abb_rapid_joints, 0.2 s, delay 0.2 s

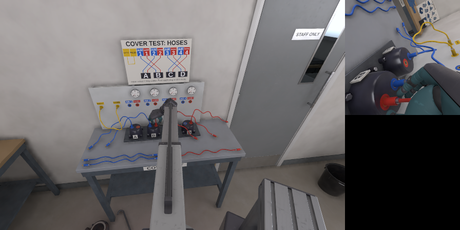R joints 64 87 313 42 -74 -112, 519 -708 962, 21 -32 -92, 84 54 1, 31, tips 22 26 122, 21 68 123, 3 76 123, -12 74 119, -28 76 108. Torso joints 699. Base. Head -64 35. Camera -9 90 1696, 35 -74 -58, -90 -43 0
MoveAbsJ [64.4,86.6,313.2,41.6,-74.2,-112.2], vmax, fine, tool0;
g_MoveTo 31.3;
Set_thumb [21.8,25.7,122.4];
Set_index [21.2,67.9,122.8];
Set_middle [3.4,76.1,122.8];
Set_ring [-12.5,74.1,119.4];
Set_little [-27.7,75.7,107.5];
Set_torso [698.8];
Set_base [0.0,0.0,0.0];
Set_head [-64.3,35.2];

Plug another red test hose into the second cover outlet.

MoveAbsJ [64.5,87.4,293.4,41.2,-74.1,-112.4], vmax, fine, tool0;
g_MoveTo 30.0;
Set_thumb [21.8,25.5,122.3];
Set_index [21.1,67.7,122.8];
Set_middle [4.4,74.3,122.6];
Set_ring [-12.4,73.8,119.4];
Set_little [-28.0,75.7,107.8];
Set_base [0.2,-0.1,0.0];
